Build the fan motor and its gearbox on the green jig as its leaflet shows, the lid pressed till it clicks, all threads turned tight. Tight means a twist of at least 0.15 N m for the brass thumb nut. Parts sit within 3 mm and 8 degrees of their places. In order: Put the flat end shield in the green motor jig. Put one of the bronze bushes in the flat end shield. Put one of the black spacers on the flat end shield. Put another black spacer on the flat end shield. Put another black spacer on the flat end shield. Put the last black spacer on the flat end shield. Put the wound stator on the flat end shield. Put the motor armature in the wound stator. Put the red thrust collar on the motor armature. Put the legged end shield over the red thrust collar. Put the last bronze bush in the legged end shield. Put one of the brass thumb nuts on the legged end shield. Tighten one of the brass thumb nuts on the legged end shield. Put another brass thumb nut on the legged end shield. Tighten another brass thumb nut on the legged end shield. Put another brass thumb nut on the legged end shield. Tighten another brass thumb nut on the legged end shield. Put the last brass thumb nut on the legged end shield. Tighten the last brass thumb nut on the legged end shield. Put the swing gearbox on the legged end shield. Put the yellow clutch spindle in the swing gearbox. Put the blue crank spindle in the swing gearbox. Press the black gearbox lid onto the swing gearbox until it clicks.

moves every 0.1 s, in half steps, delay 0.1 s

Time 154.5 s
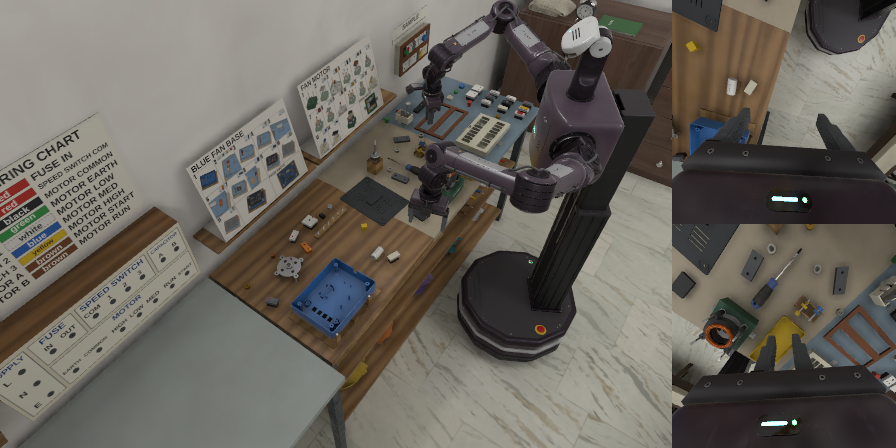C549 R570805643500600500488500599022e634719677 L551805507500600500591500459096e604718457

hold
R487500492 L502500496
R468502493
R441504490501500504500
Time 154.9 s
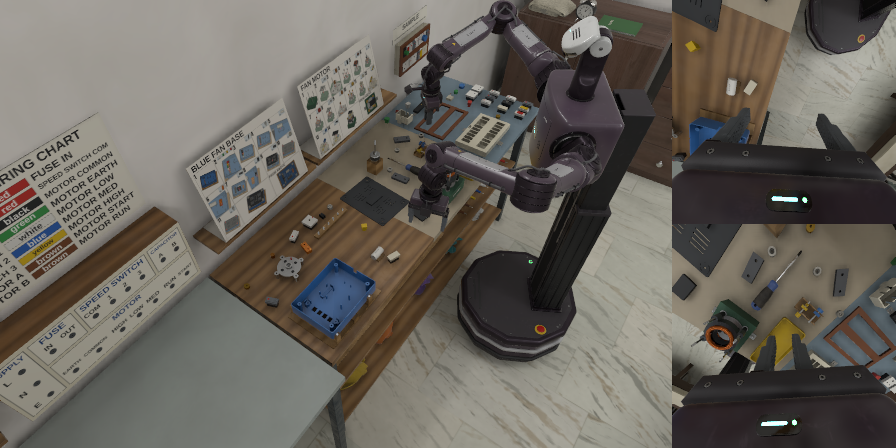C549 R566805642500600500487500599022e631718675 L551805506500600500591500459096e604719457

R418506485499500508500
R401508482498500511500
R395508479499500513500e434510439
R391508477499500513500e436510430
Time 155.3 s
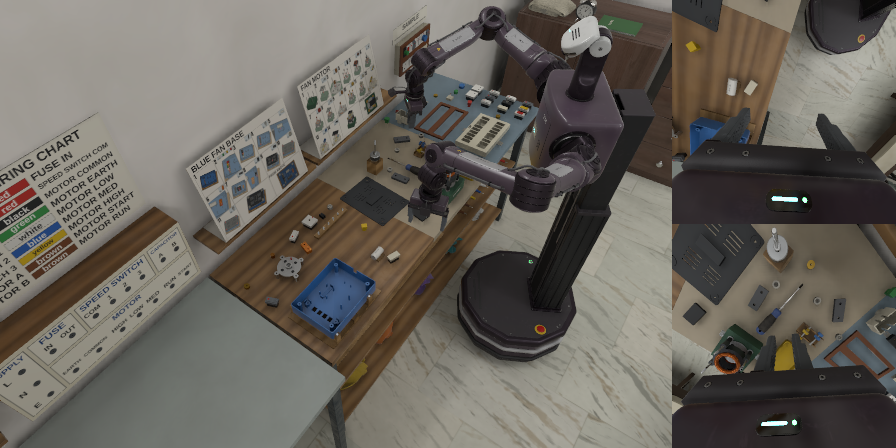C549 R545807638493600499488500599022e618720665 L551805506500600500591500459096e604719457

R392508479498500514500e438516426
R396506481499500513500e444524425
R405506484499500513500e444538425
R429518487e456544435
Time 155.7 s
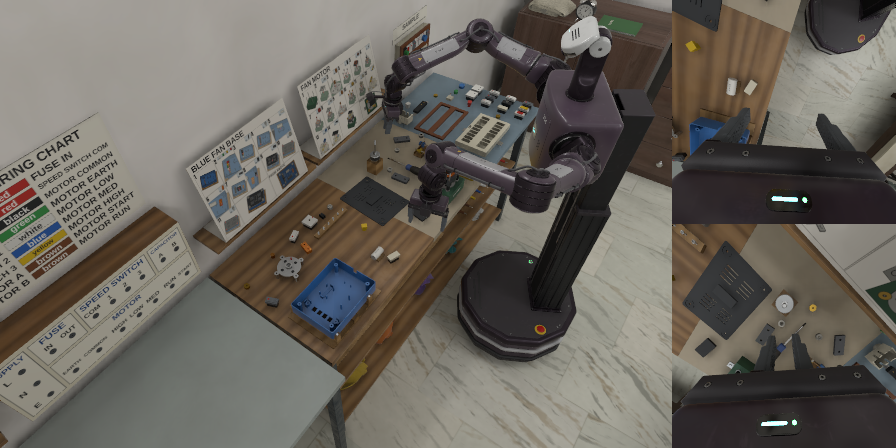C549 R524809635486599498488500599022e608722653 L551805506500600500591500459096e604719457

R455528492499500506500e466544448
R479528498e479538471
R497524502
R504514502
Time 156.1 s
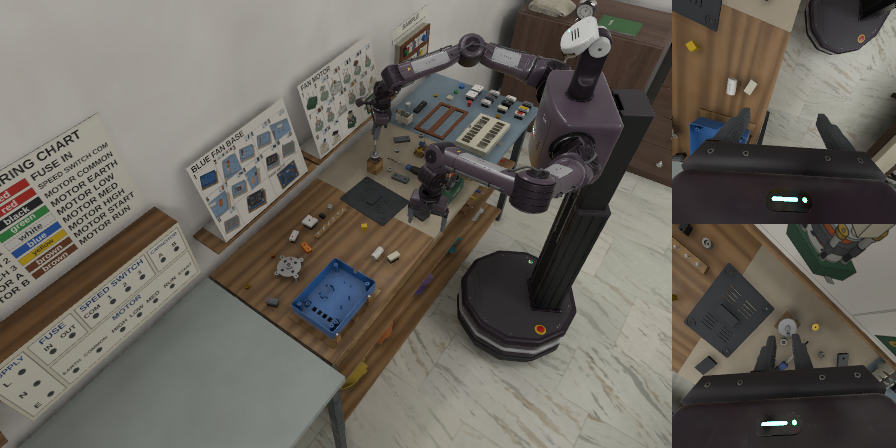C549 R515815633483599498488500599022e602730643 L551805506500600500591500459096e604719457

hold
hold
hold
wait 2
R507498503
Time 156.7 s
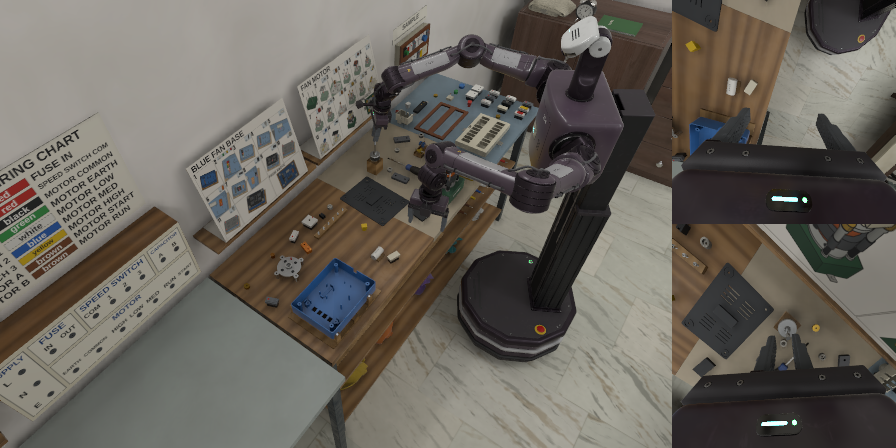C549 R515816633483599498488500599022e601732644 L551805506500600500591500459096e604719457

R508498504
hold
hold
hold
R502514503
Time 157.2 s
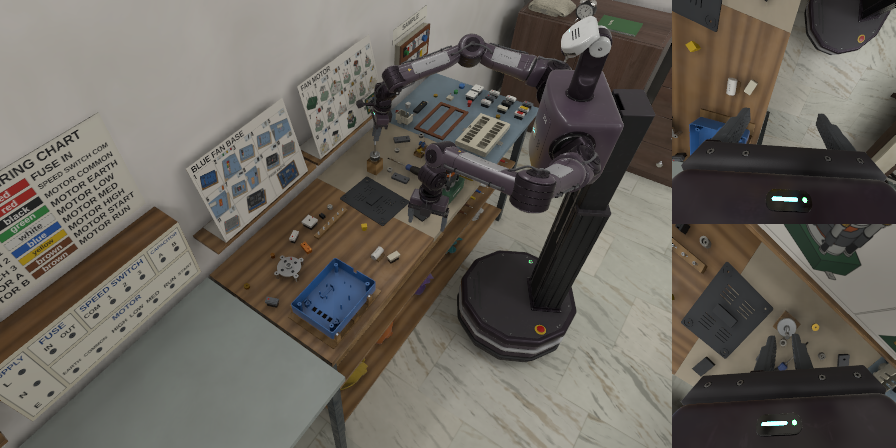C549 R516816633483598498488500599022e602731644 L551805506500600500591500459096e604719457

R503530508
R503540508
R502542506
R503534505
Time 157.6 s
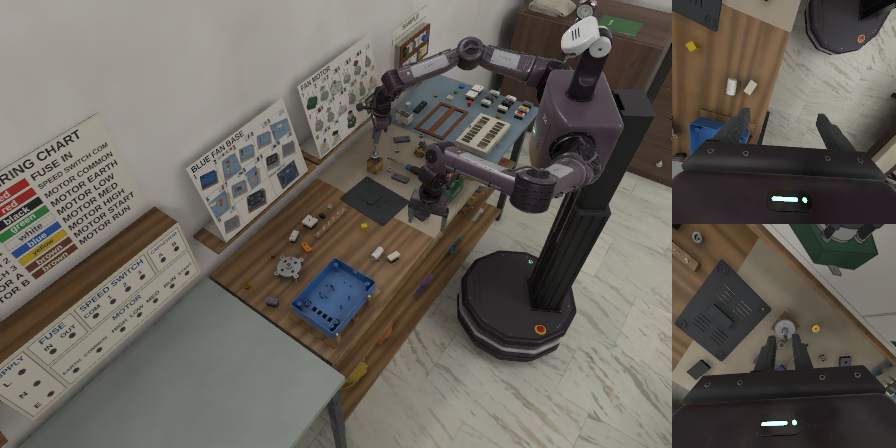C549 R515823635483599498488500599022e601736644 L551805506500600500591500459096e604719457

R506524501
hold
R504502499
hold
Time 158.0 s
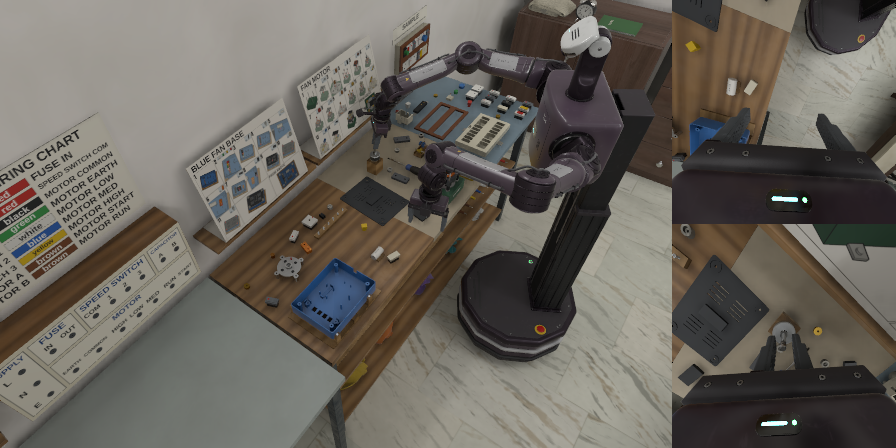C549 R515828635483599498488500599022e600738644 L551805506500600500591500459096e604719457

hold
R504498502500500500478
hold
hold
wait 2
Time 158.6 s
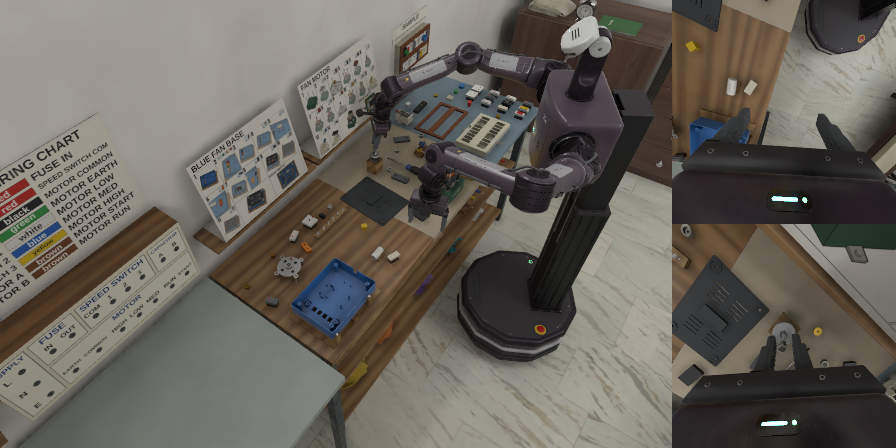C549 R515827635483599498488500599016e600738644 L551805506500600500591500459096e604719457

hold
R504496502
R504484502
R506466501
R504442499
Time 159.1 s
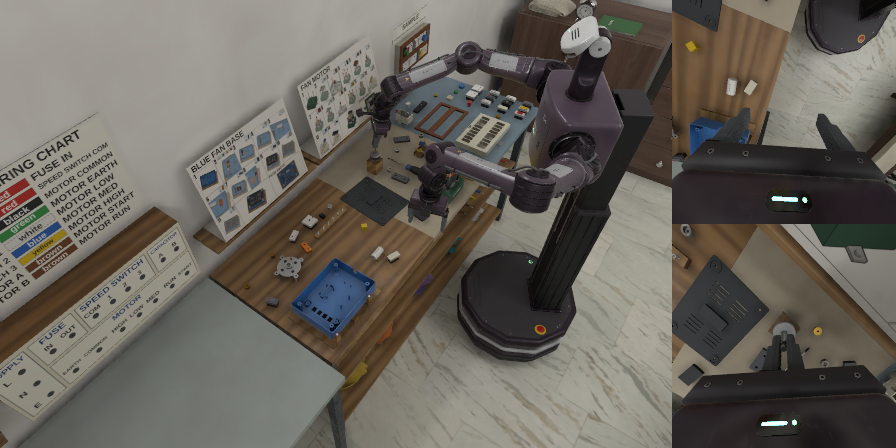C549 R515827635483599498487500599008e600738644 L551805506500600500591500459096e604719457

R506428498
R509418499
R517422493e509460499
R544440472500494500500e522458524
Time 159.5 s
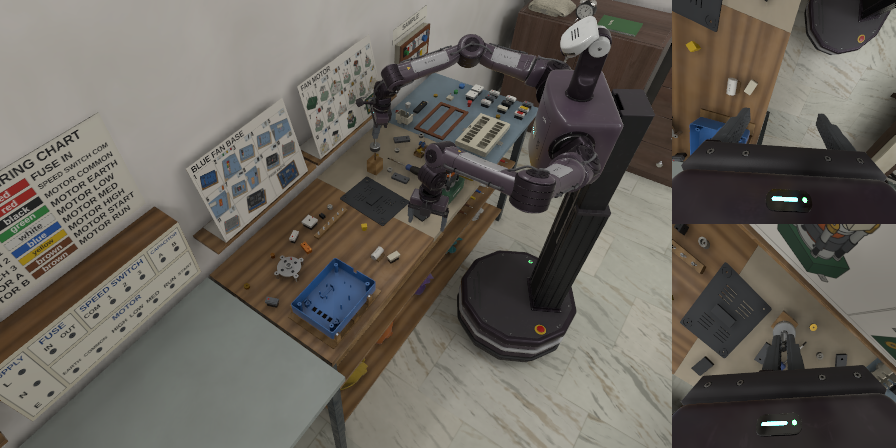C549 R516813635483599498487500599008e602731645 L551805506500600500591500459096e604718457

R573458448500484500500e534460545
R589466439500474500500e536468548
R592468440500468500500e533474540
R593472444499464498500e532478534
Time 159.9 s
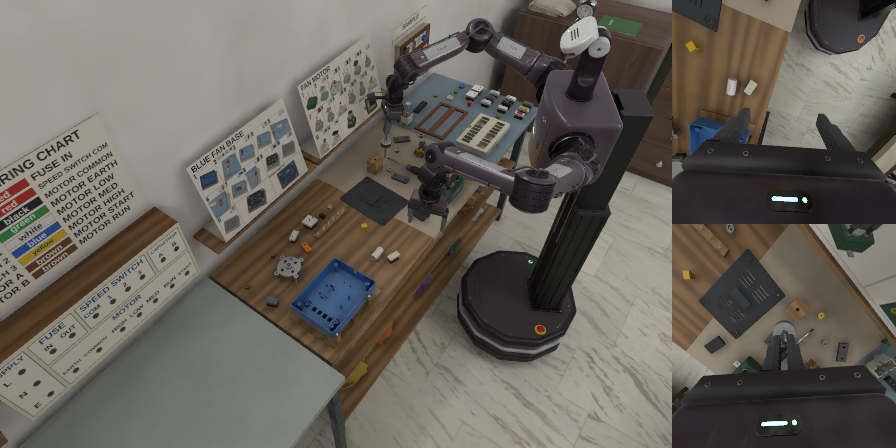C549 R531802623483598496473499596008e612720657 L551805506500600500591500459096e604718457

R595476447499462498500e533480533
R600480454499460498500e534486535
R604482460500460500500e536488533
R605484465500462500500e535490532
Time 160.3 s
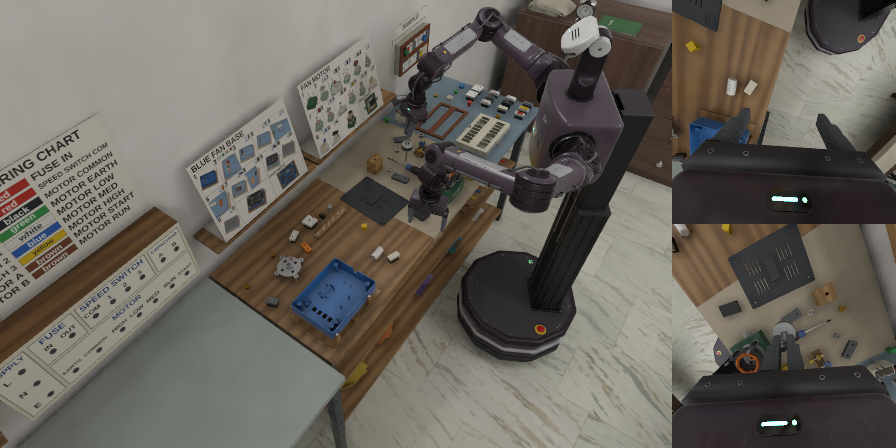C549 R551798612485599492447499585008e621716665 L551805506500600500591500459096e604719457

R605484465497462500500e534492527
R603486466499464498500e530494525
R600490468500470500500e524500520
R582502474500480500500e516500513
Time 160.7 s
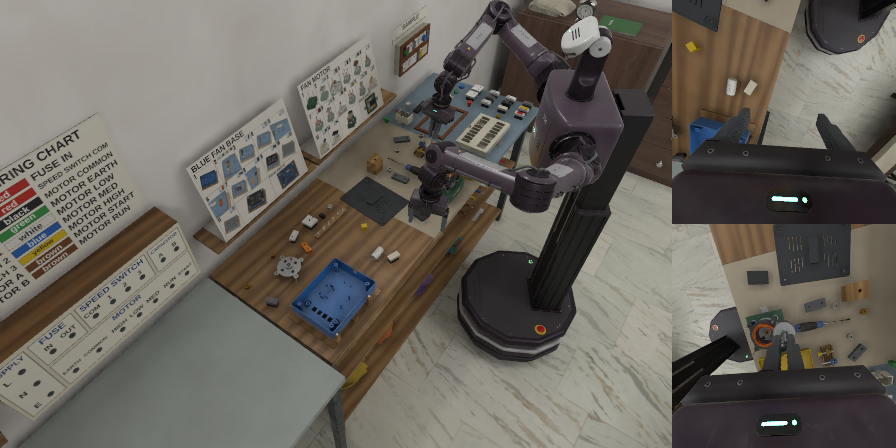C549 R573795604488598488426499568008e628715671 L551805506500600500591500459096e604718457

R561516479499488498500e505506507
R534530488e494514502
R512540496e487518499
R503536500e487514499
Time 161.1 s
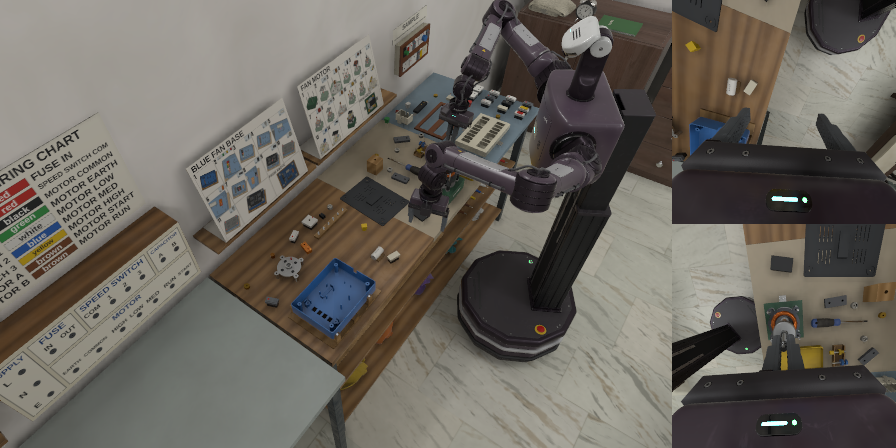C549 R584801601489599487421500562008e628717672 L551805506500600500591500459096e604719457

R503522500e490510497
R504508502e496504498
R504500499
hold
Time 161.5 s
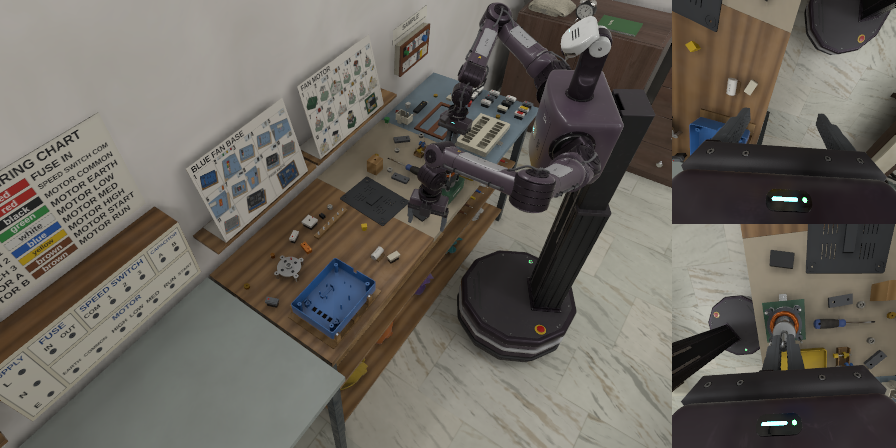C549 R584805601489599487421500562008e627718672 L551805506500600500591500459096e604719457

R503496500
hold
hold
R501496502
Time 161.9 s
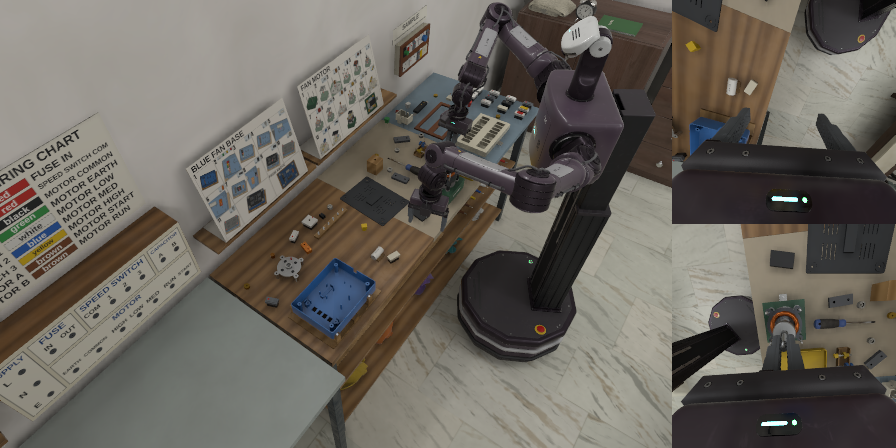C549 R584805601489599487421500562008e627718672 L551805506500600500591500459096e604719457

R500496500
hold
hold
hold
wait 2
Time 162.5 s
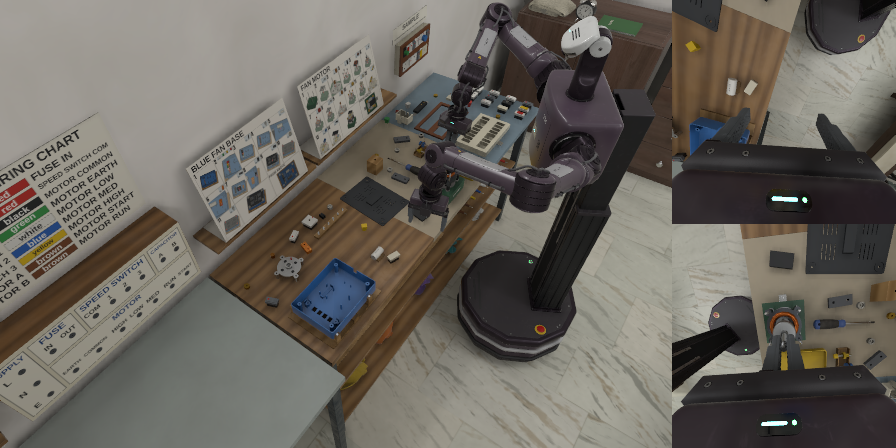C549 R583806601489599487421500562008e627718672 L551805506500600500591500459096e604719457

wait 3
R503498500
R503502500
R503506500
R504508502
R504508502
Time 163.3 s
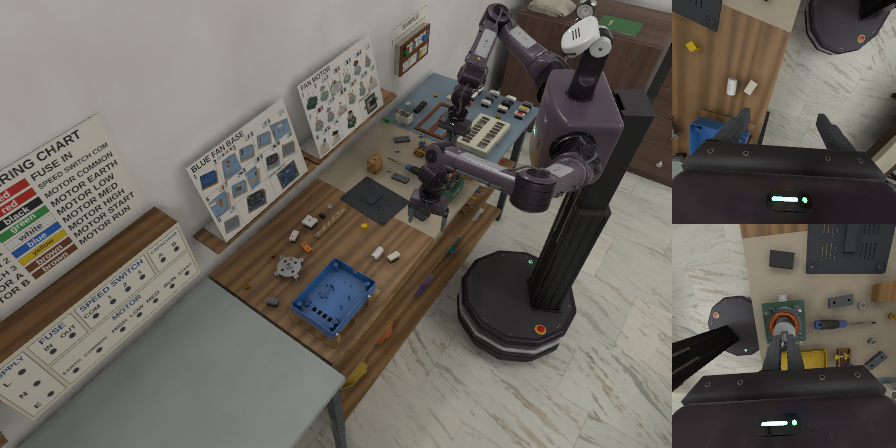C549 R584807601489598487421500562008e627719672 L551805506500600500591500459096e604719457

R504508502
R503506500
R504506499
R504508499
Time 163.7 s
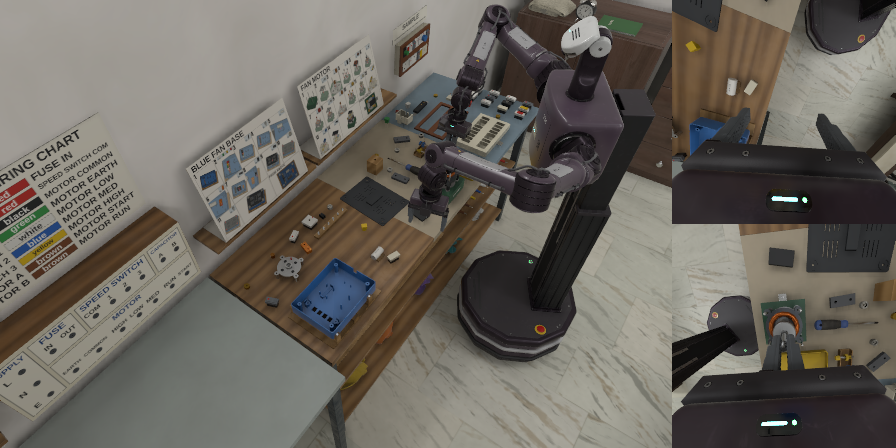C549 R584810601489599487421500562008e626720672 L551805506500600500591500459096e604719457

R503508500
R501506502
R503506500
R503508500
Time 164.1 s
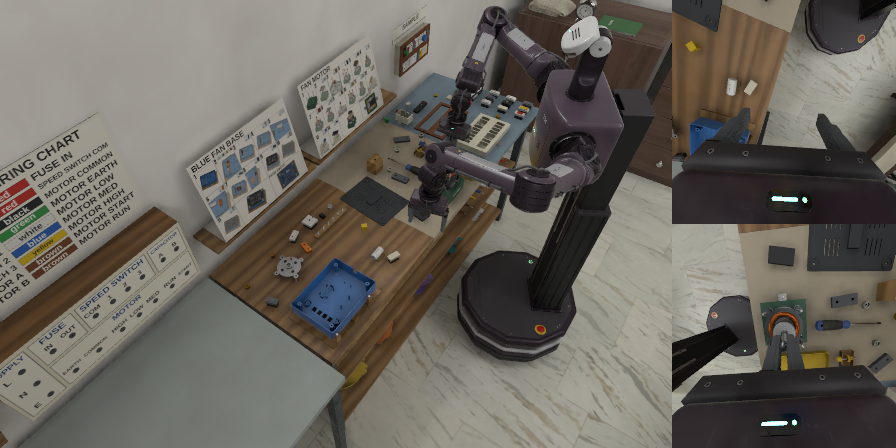C549 R584812601489599487421500562008e626721672 L551805506500600500591500459096e604719457

R503508500
R503506500
R503506500
R503508500
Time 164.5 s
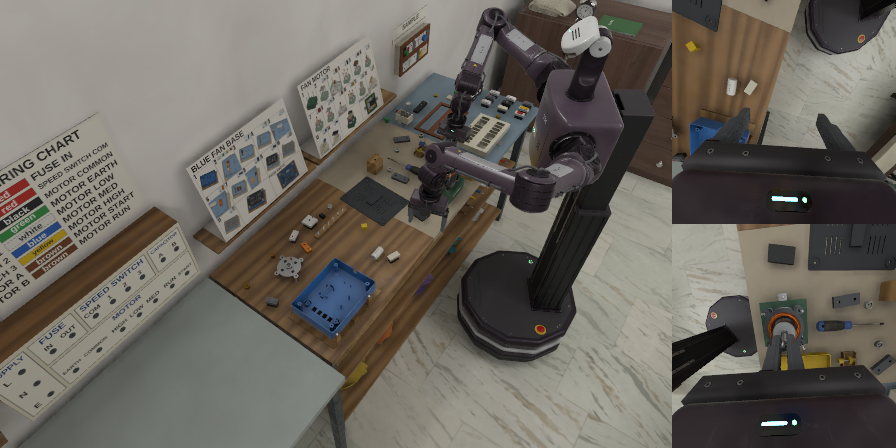C549 R584815601489598487421500562008e625723672 L551805506500600500591500459096e604719457

R503508500
R503506500
R503506500
R503508500
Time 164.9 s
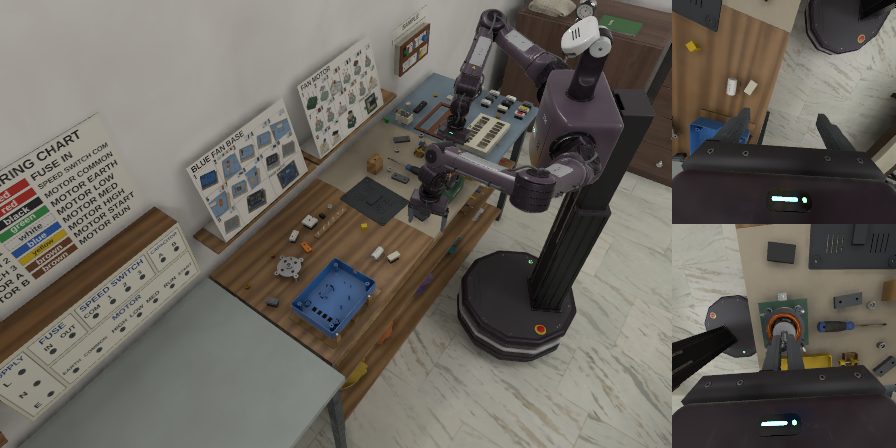C549 R584817601489598486421500562008e624724672 L551805506500600500591500459096e604719457

R503508500
R503506500
R503506500
R503508500
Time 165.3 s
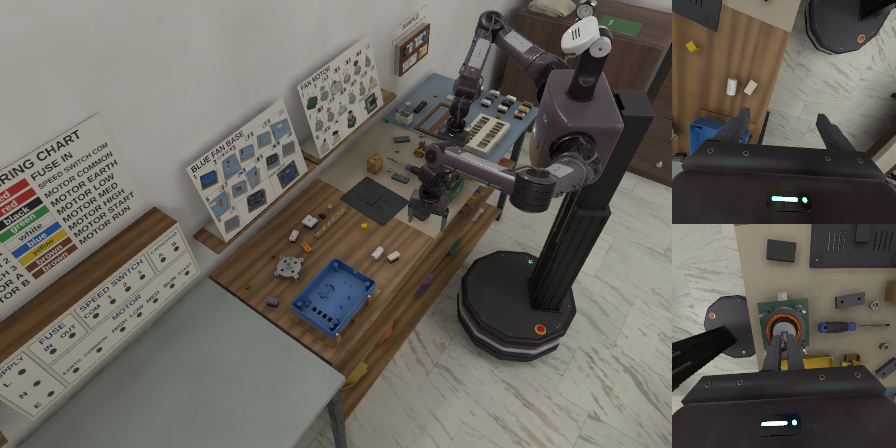C549 R584820601489598486421500562008e623725672 L551805506500600500591500459096e604719457

R503508500
R504506502e497498495
R504506502
R503506500
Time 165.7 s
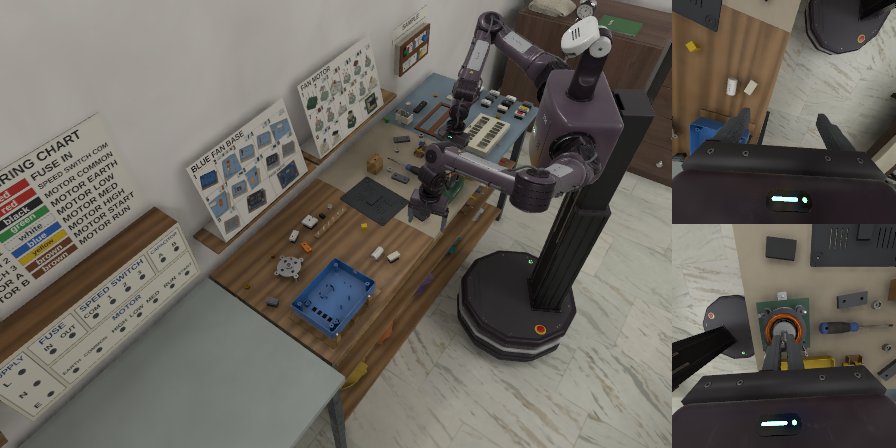C549 R584822601489598486421500562008e623726671 L551805506500600500591500459096e604719457

R503508500
R503508500
R503506500
R503504500
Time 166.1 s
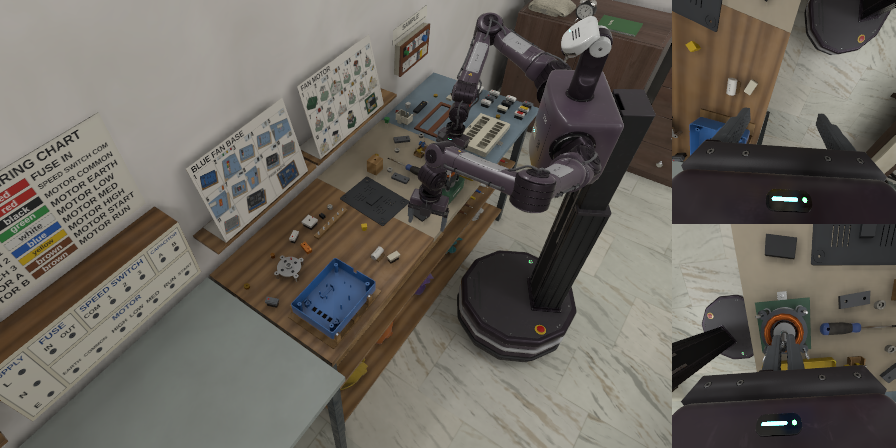C549 R584825601489599487421500562008e622727671 L551805506500600500591500459096e604719457

R503502500
R503496500
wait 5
R503496500500500500518
R503498500
hold
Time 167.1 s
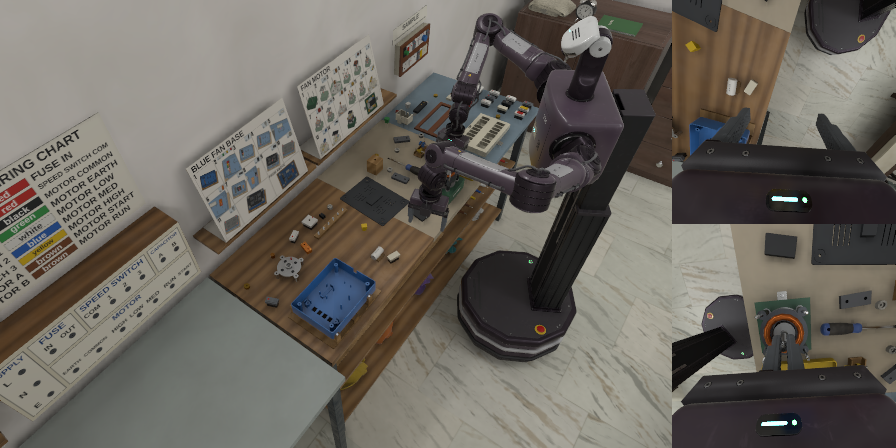C549 R584825601489599487421500562008e622727671 L551805506500600500591500459096e604719457

hold
hold
hold
hold
R501490502
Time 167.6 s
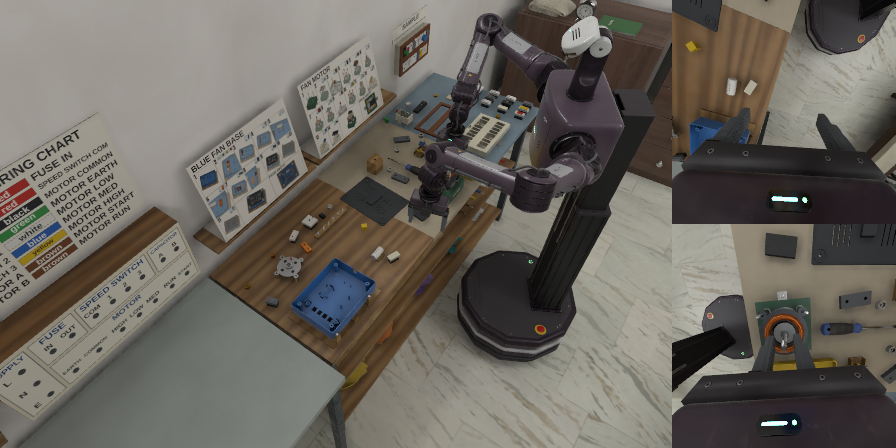C549 R584825601489599487421500562026e622727671 L551805506500600500591500459096e604719457

R502476503
R498456511
R490440527498502501500
R477452553497508502500
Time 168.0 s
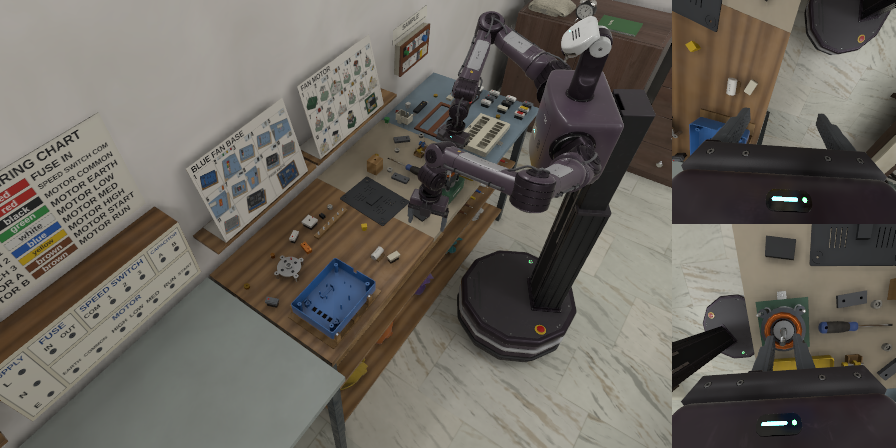C549 R583820602489599487421500562026e624725672 L551805506500600500591500459096e604719457

R465488582495514503500
R458514596495520506500e551522540
R457526602493528507500e550528536
R460526599493532510500e555532537
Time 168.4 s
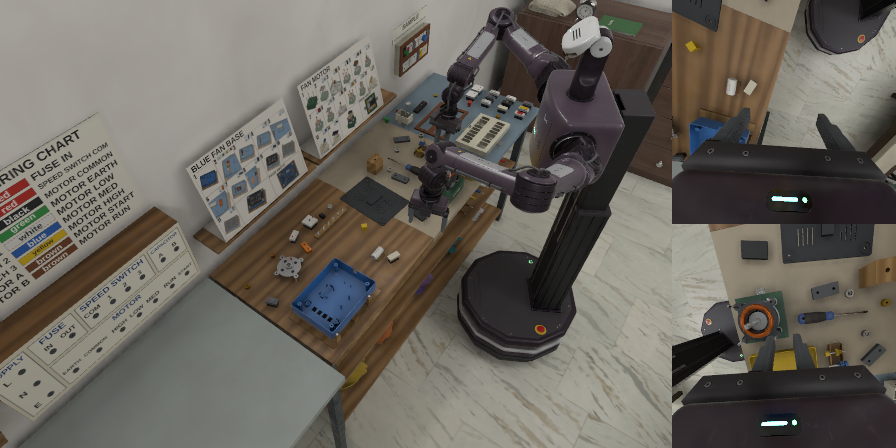C549 R575816620484597484430500571026e638729683 L551805506500600500591500459096e604718457

R466526600493534510500e555534532
R466524600492536513500e553530526
R467526602492536513500e547538521
R470526602495536513500e546542519
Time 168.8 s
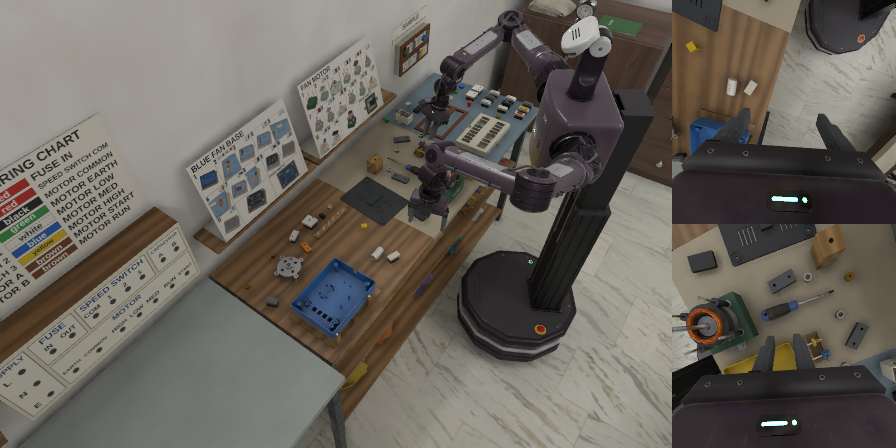C549 R567822643472595484451500587026e651737689 L551805506500600500591500459096e604719457

R473526603495536513500
R476524605495534513500
R479522605498534514500
R482524606499536516500
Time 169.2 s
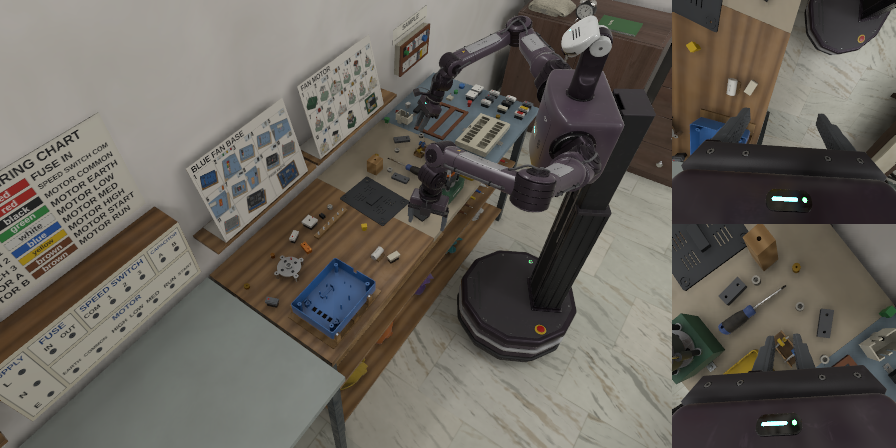C549 R561829666459591489475501597026e660743691 L551805507500600500591500459096e604718457

R485524606499536516500
R488524607500534514500
R490522607500534514500
R493522608500536514500
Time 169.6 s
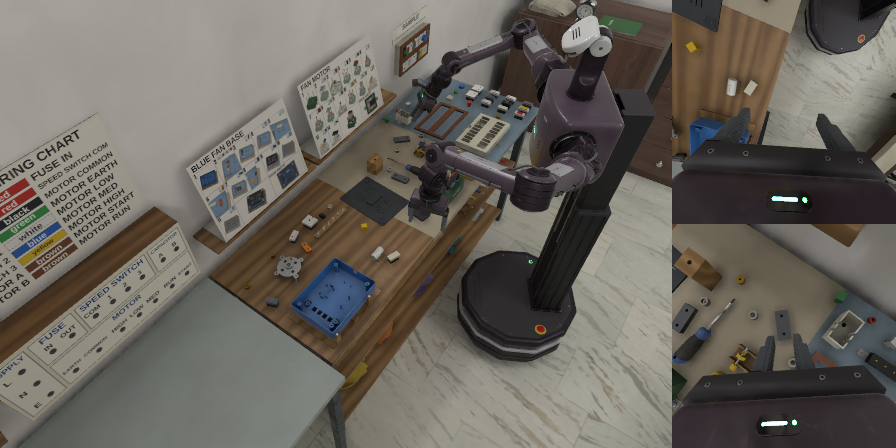C549 R559834687449586499498500600026e664745692 L551805507500600500591500459096e604718457

R496522608502536516500
R496522608503534515500
R499522609504530512500
R487518600504524509500
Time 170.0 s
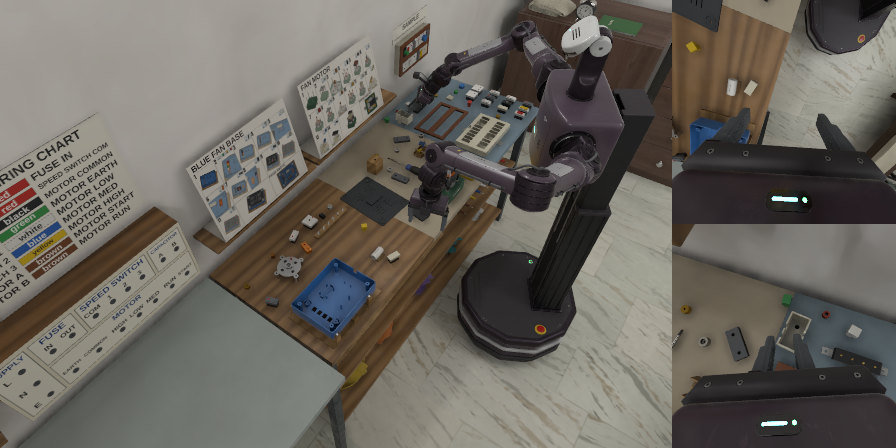C549 R558840715442580517528500596026e664748692 L551805507500600500591500459096e604718457

R471516587503518508500
R461516567501510504500e428510485
R464518545501504502500
R473516524
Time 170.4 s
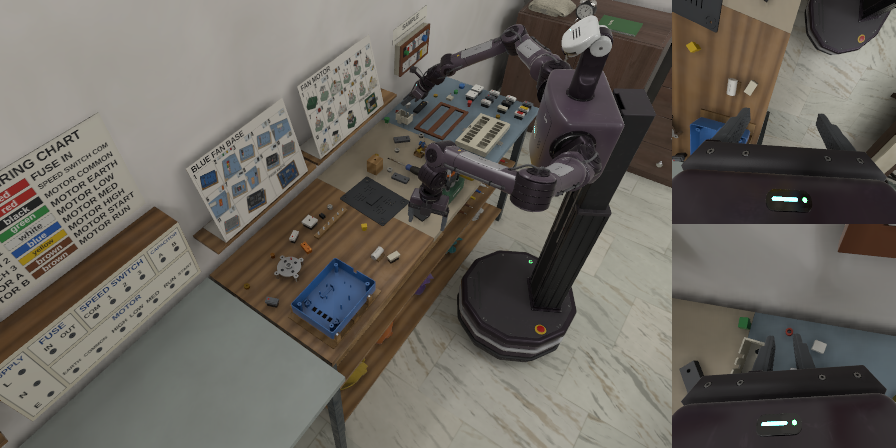C549 R553844732441577524538500592026e654750690 L551805507500600500591500459096e604719457

R492520506
R500512497
R504504495
hold
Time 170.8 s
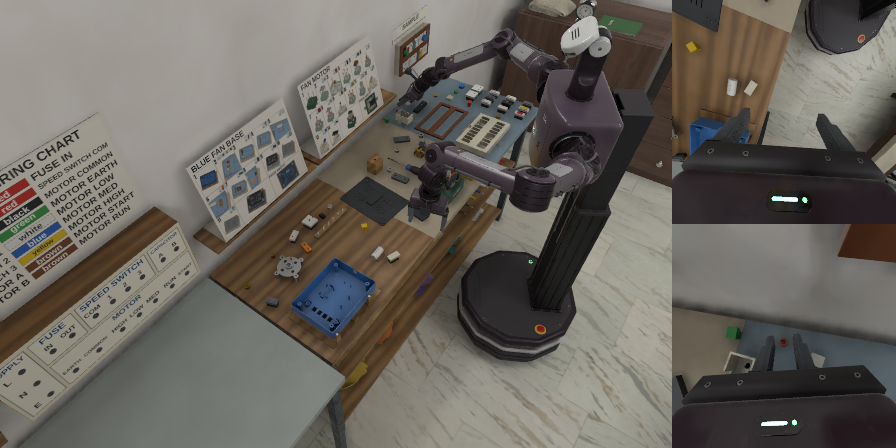C549 R549849735441577525539500592026e648753688 L551805507500600500591500459096e604719457

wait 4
R502496496
hold
R502494496
hold
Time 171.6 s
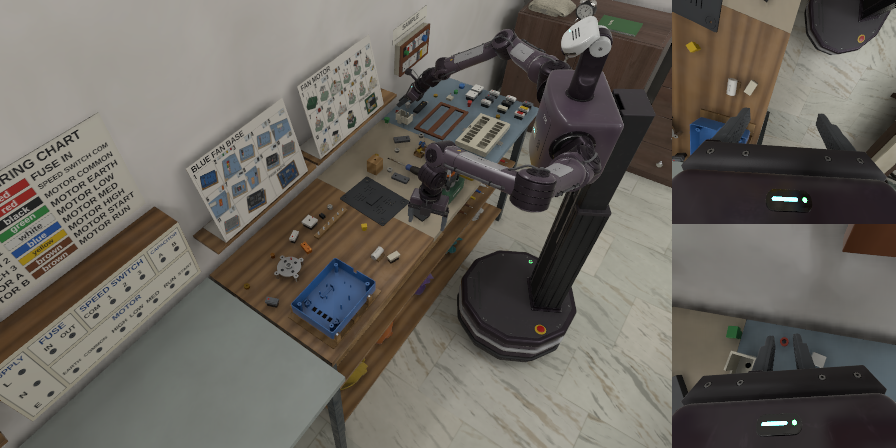C549 R549849735441577525539500592026e648753688 L551805507500600500591500459096e604719457

hold
R497506500
R491514501
R487524499501502502500
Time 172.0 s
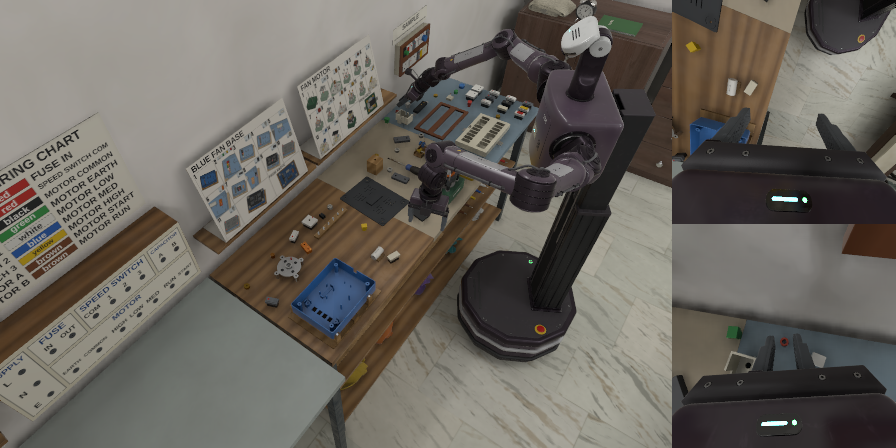C549 R549849735441577525539500592026e647753688 L551805507500600500591500459096e604719457

R487530499
R493532500500500500500
R497526500
R500520497
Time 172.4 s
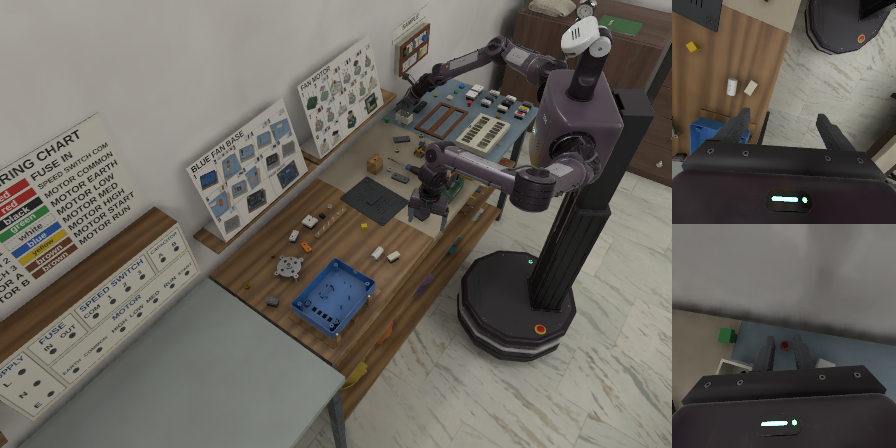C549 R546857736441577525539500592026e641759685 L551805507500600500591500459096e604719457

R503514498
hold
hold
hold
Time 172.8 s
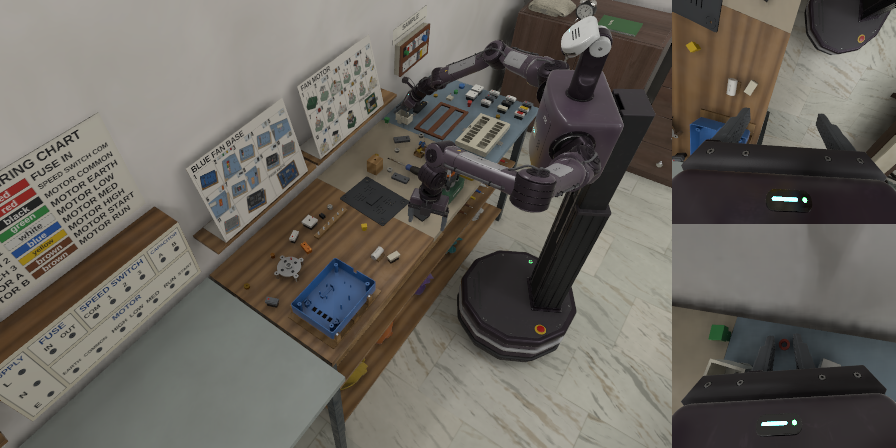C549 R546860736441577525539500592026e640761684 L551805507500600500591500459096e604719457

hold
R502496499500500500474
hold
R502498496
hold
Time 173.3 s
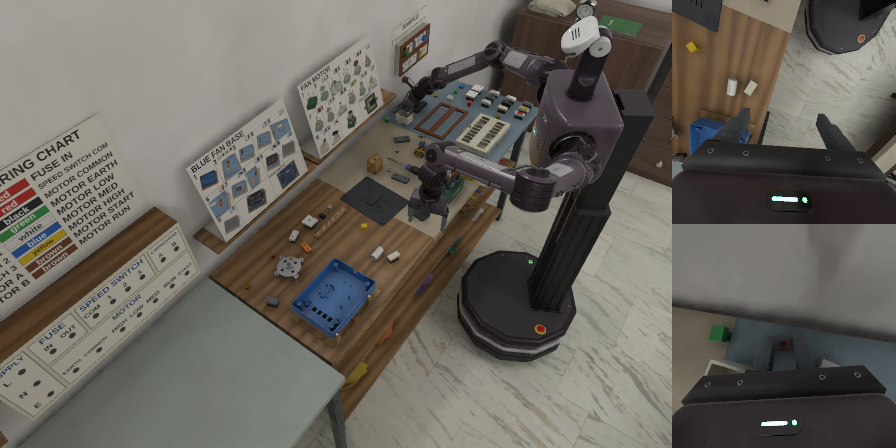C549 R546859736441577525539500592026e640761684 L551805507500600500591500459096e604719457

hold
hold
R502494499
R502482499
R502464496
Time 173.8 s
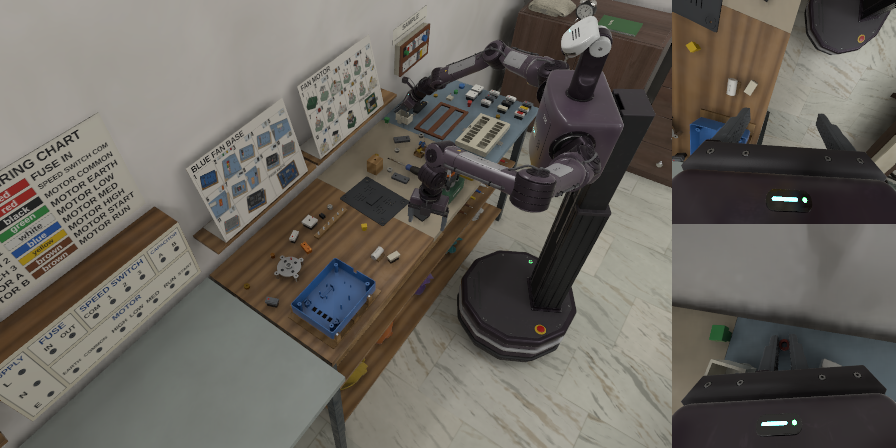C549 R546859736441577525539500592014e640760684 L551805507500600500591500459096e604719457

R501442484500498500500e516458513
R500426468500496500500
R497430441500490500500
R496442415500480500500
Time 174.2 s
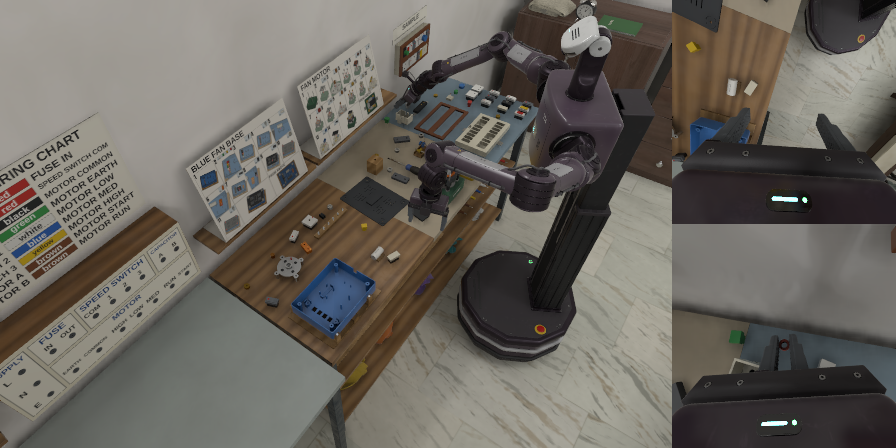C549 R545846731440576524537500593014e647751688 L551805507500600500591500459096e604719457

R495454400500472500500
R496464395500468500500
R497470396500464500500
R500470397500462500500e513486505
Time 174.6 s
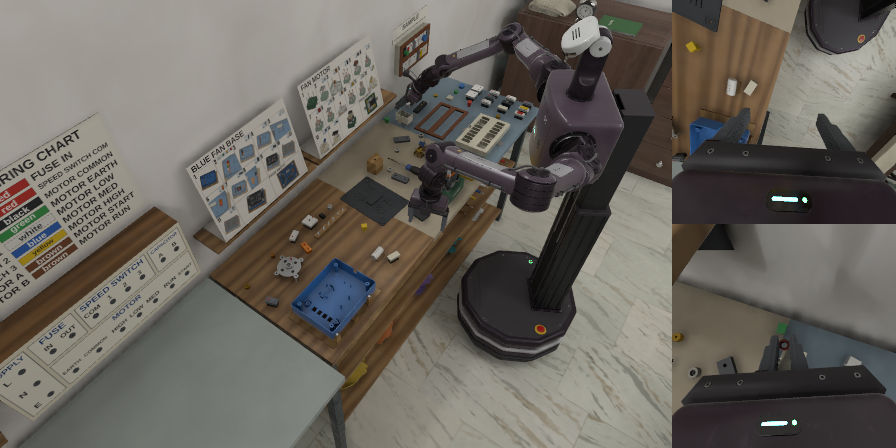C549 R544838713437576513520500598014e654748690 L551805507500600500591500459096e604719457

R504468399498462501500e511486502
R509468398498462501500e510488500
R511470399500462500500
R514470399500464500500
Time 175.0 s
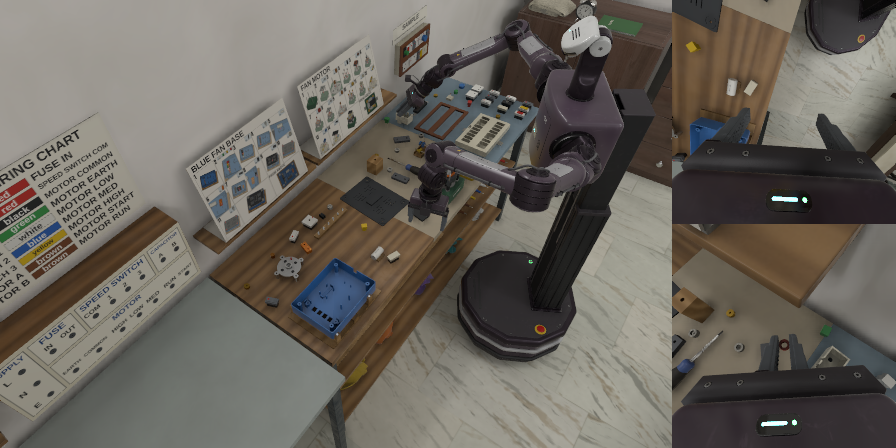C549 R544831688435576492488500599014e659745691 L551805507500600500591500459096e604719457

R517468400499464498500
R521468402499462498500
R521468402500462500500
R525470401500464500500
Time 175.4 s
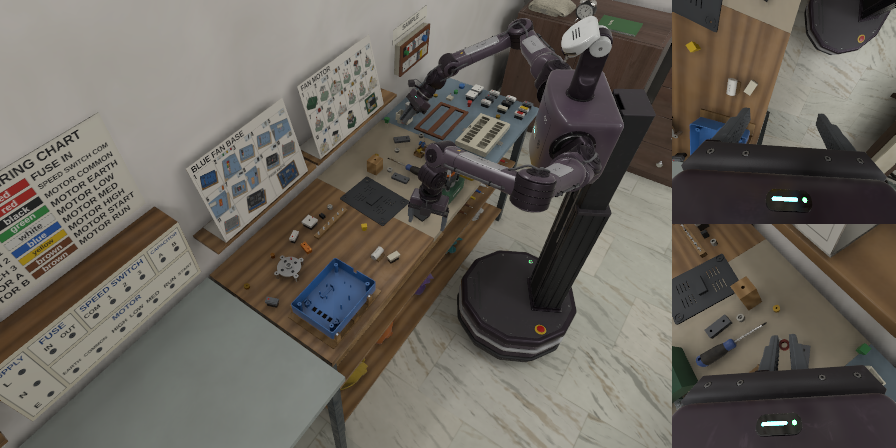C549 R547825669440576477464500593014e660744691 L551805507500600500591500459096e604719457

R528468402500464500500
R530468405500462500500e486486498
R533468405500462500500e483484497
R536470406500462500500e480486497
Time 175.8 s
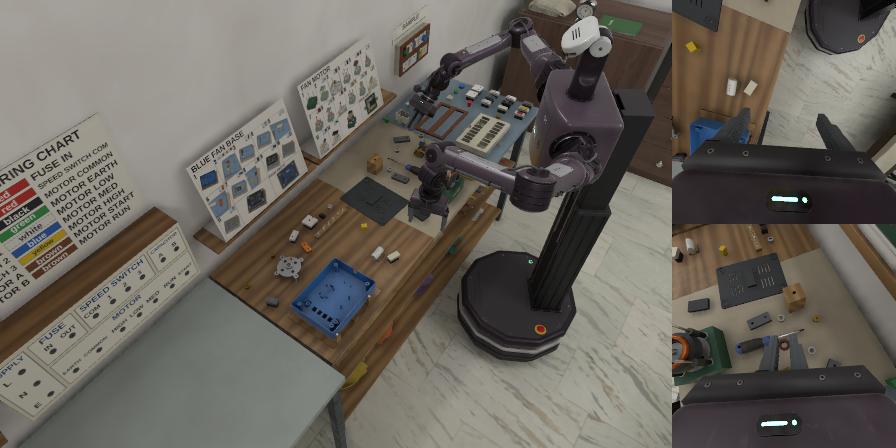C549 R553818645450576459437500577014e659742691 L551805507500600500591500459096e604719457

R539470406499464498500e478486496
R540468405499466498500e475484496
R544468407500470500500e475486493
R545470412500476500500e479484495
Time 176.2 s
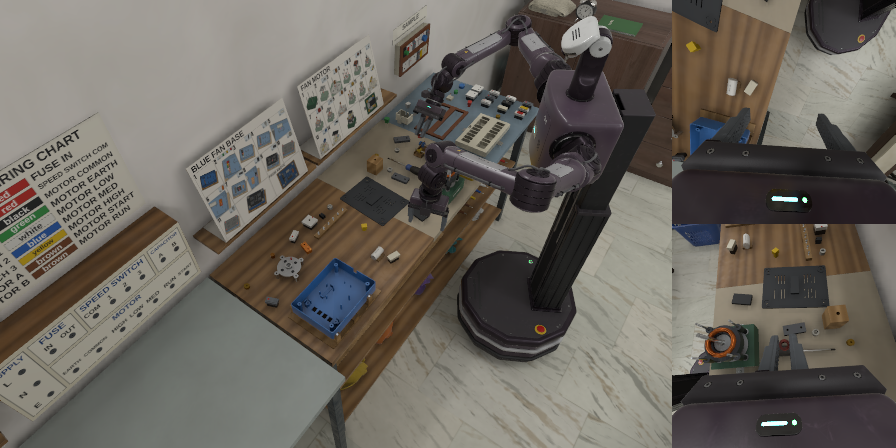C549 R560812627461577449420500560014e656740690 L551805507500600500591500459096e604719457

R540474425498486501500
R532478441500492500500
R523484459
R516490474
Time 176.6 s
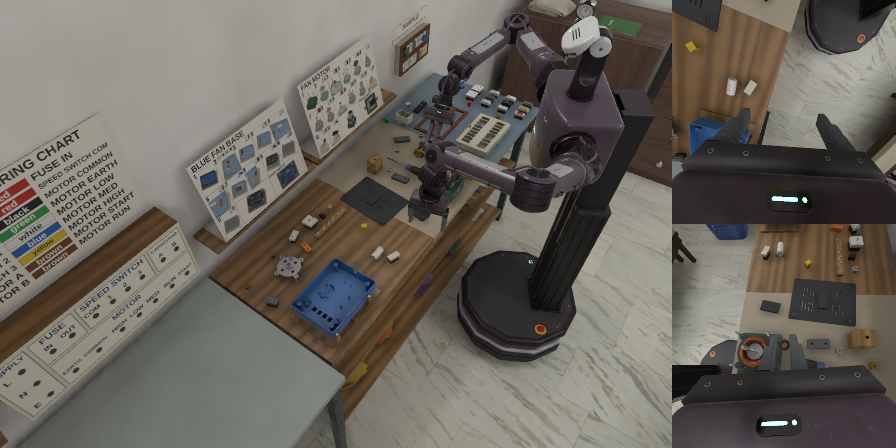C549 R569806609468577444413500549014e652737689 L551805506500600500591500459096e604719457

R508494487
hold
hold
hold
hold
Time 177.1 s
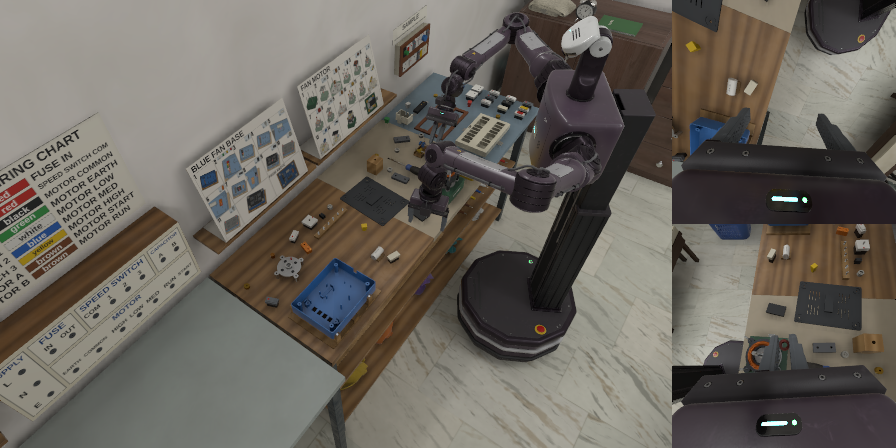C549 R570806607468577444413500550014e652737689 L551805506500600500591500459096e604719457

R503500500
hold
R503500500
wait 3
B501505494
B502513484
R500498497 B504523472
